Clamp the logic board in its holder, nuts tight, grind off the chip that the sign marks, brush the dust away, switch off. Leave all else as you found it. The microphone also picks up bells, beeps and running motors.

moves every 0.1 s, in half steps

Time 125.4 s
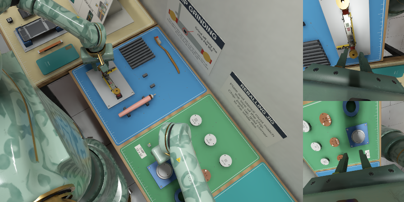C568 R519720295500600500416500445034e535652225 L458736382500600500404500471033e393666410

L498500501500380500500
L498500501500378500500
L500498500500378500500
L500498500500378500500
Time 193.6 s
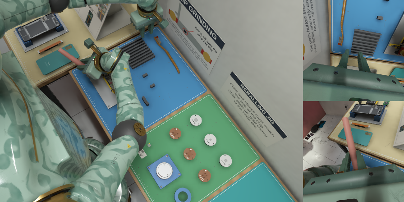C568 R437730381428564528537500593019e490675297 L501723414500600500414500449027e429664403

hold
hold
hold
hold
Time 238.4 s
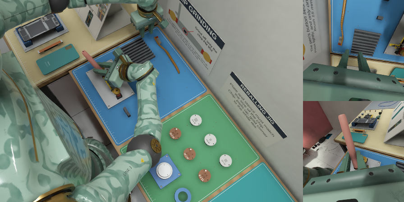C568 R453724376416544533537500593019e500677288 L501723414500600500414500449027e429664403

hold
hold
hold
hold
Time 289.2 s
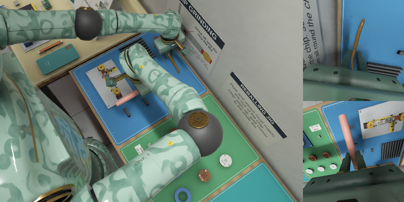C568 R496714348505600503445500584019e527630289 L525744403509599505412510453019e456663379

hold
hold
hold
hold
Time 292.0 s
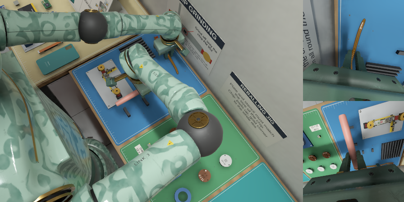C568 R496714348505600503445500584019e527629289 L524745402506600504412507453013e461659373

L497500499498500501500e493508508
Le492510511
hold
hold
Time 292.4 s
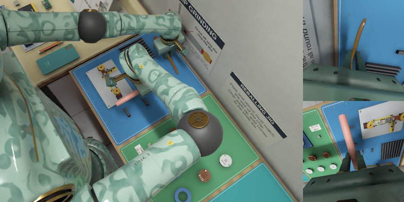C568 R496714348505600503445500584019e527630289 L524745402506600503412506453013e460660374

L499498498
L499498498
Le500498500
hold
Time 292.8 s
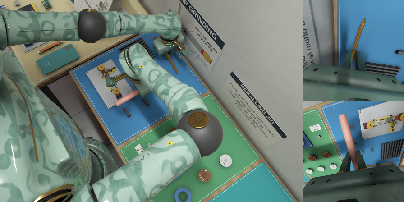C568 R496714348505600503445500584019e527630289 L524745402506600503412506453013e460660375

hold
hold
hold
hold
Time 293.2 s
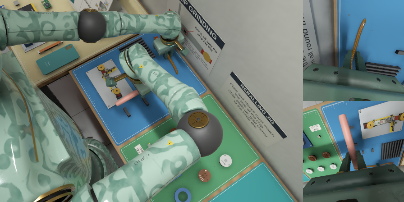C568 R496714348505600503445500584019e527630289 L524745402506600503412506453013e460660374

hold
hold
hold
hold
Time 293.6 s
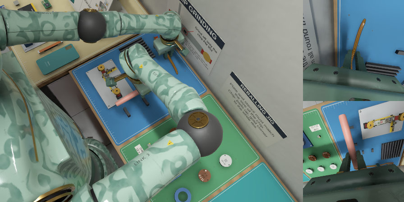C568 R496714348505600503445500584019e527630289 L524745402506600503412506453013e460660374

hold
hold
hold
hold
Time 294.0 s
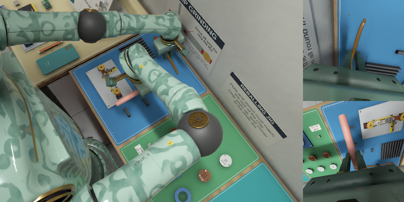C568 R496714348505600503445500584019e527630289 L524745402506600503412506453013e460660374

hold
hold
hold
hold
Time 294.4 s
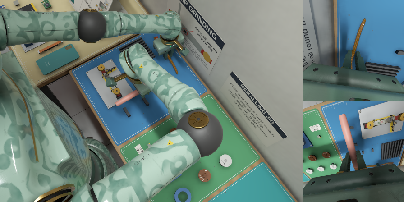C568 R496714348505600503445500584019e527630289 L524745402506600503412506453013e460660374

hold
hold
hold
hold
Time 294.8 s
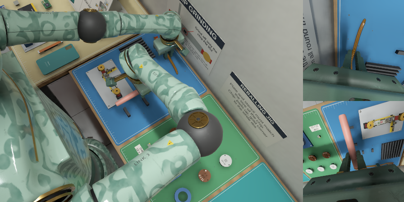C568 R496714348505600503445500584019e527630289 L524745402506600503412506453013e460660374

hold
hold
hold
hold
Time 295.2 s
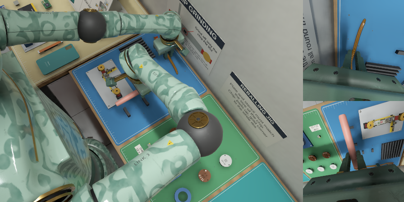C568 R496714348505600503445500584019e527630289 L524745402506600503412506453013e460660374

hold
hold
hold
hold
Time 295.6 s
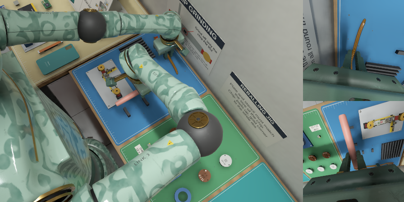C568 R496714348505600503445500584019e527630289 L524745402506600503412506453013e460660374

hold
hold
hold
hold
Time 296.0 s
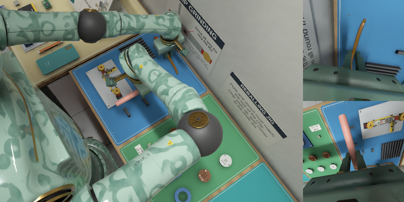C568 R496714348505600503445500584019e527630289 L524745402506600503412506453013e460660374

hold
hold
hold
hold
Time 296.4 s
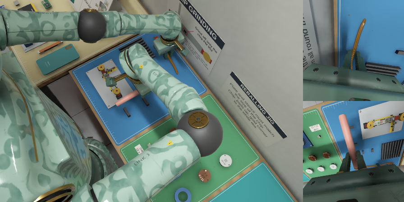C568 R496714348505600503445500584019e527630289 L524745402506600503412506453013e460660374

hold
hold
hold
hold
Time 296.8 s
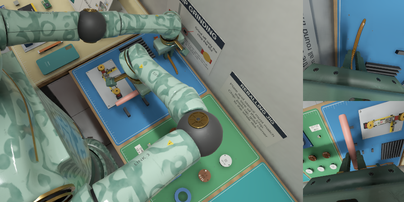C568 R496714348505600503445500584019e527630289 L524745402506600503412506453013e460660374

hold
hold
hold
hold
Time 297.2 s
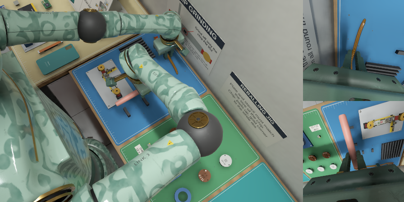C568 R496714348505600503445500584019e527630289 L524745402506600503412506453013e460660374

hold
L494500497
L489500492499500503500
L483502494498500505500
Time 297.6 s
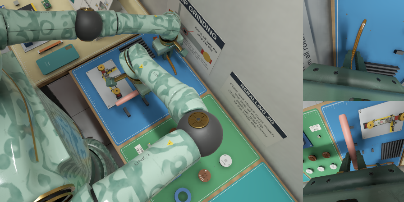C568 R496714348505600503445500584019e527630289 L523745401505600503412505453013e457663378

L484500493497500506500
L486500492497500506500
L489500492497500506500
L493500495
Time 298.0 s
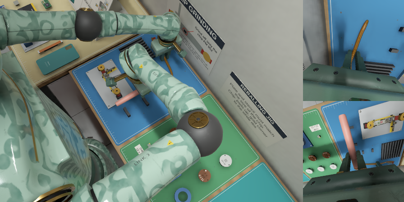C568 R496714348505600503445500584019e527630289 L520746400500600500412500453013e456663378

hold
hold
L497500499500500500487
hold
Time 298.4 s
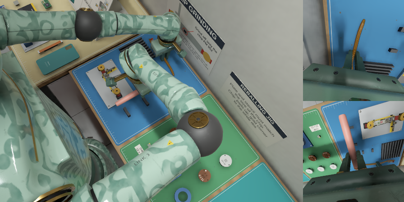C568 R496714348505600503445500584019e527630289 L520745400500600500412500453009e456663378

hold
hold
hold
hold
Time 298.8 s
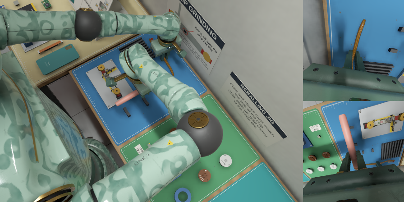C568 R496714348505600503445500584019e527630289 L520745400500600500412500453009e456664378

hold
hold
L496470497
L492440493498498501500
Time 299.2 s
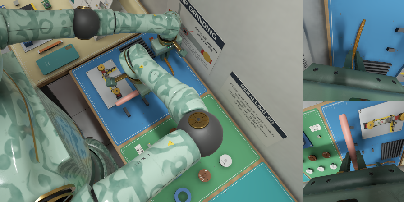C568 R496714348505600503445500584019e527630289 L520742399500600501412500453009e454665380

L479420491492492498500
L470414487483482494500
L459436484470470491500
L456466483460460490500
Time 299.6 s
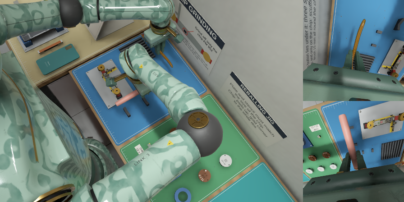C568 R496714348505600503445500584019e527630289 L513728396506599486420497440009e440668393

L457486485455456488500
L460488486454454487500
L457488485455454484500
L458486487456454486500
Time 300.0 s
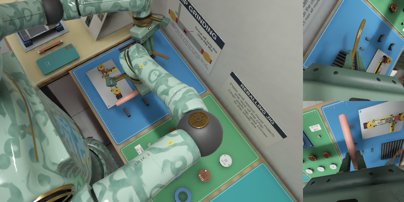C568 R496714348505600503445500584019e527630289 L505725393525589461442481421009e423674399

L459486488454454487500
L462486489454454487500
L460486490456454486500e405532486
L460486490456454486500
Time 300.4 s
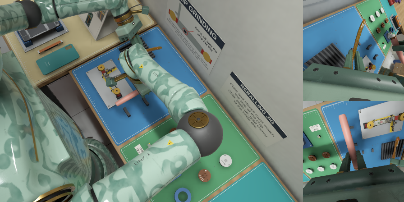C568 R496714348505600503445500584019e527630289 L496722392548570447467458415009e403680399

L461486492456456486500
L460484495456456486500
L460484495457454485500
L460486495457454485500
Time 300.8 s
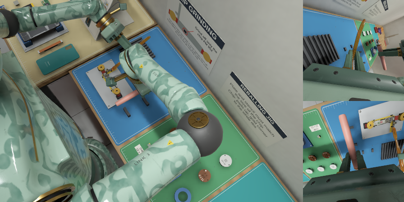C568 R496714348505600503445500584019e527630289 L488719391572547448489435425009e384685393

L460486497455454484500
L461486499455454484500
L461488499457454485500
L462492501458458487500
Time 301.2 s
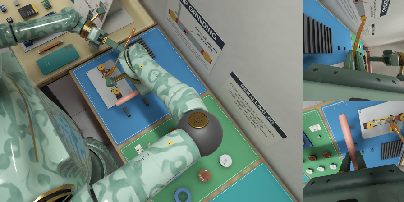C568 R496714348505600503445500584019e527630289 L480717391590524464502415447009e369689379

L469514501469468490500
L481540499480480493500
L493550499491490496500
L497546499497496499500
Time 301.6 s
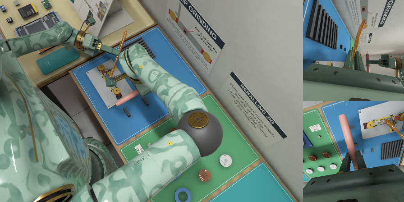C568 R496714348505600503445500584019e527630289 L476724391595516473503409459009e366693367

L500528500
hold
hold
hold
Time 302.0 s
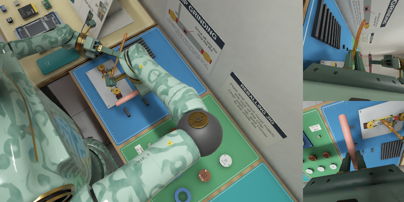C568 R496714348505600503445500584019e527630289 L476727391595516473504409459009e368694366

hold
hold
hold
hold
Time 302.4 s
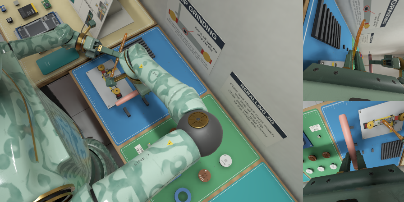C568 R496714348505600503445500584019e527630289 L476727391595516473504409459009e368694366

hold
hold
hold
hold
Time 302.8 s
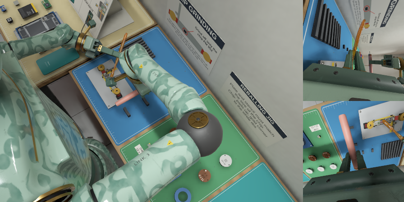C568 R496714348505600503445500584019e527630289 L476727391595516473504409459009e368694366

hold
hold
hold
hold
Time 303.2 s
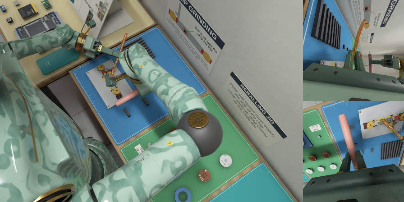C568 R496714348505600503445500584019e527630289 L476727391595516473504409459009e368694366

hold
hold
hold
L499502498
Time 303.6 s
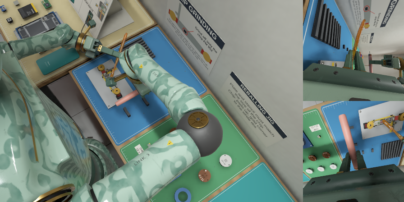C568 R496714348505600503445500584019e527630289 L476727391595516473504409459009e368694366

L497504502
L495506503
L495508503
L497510502
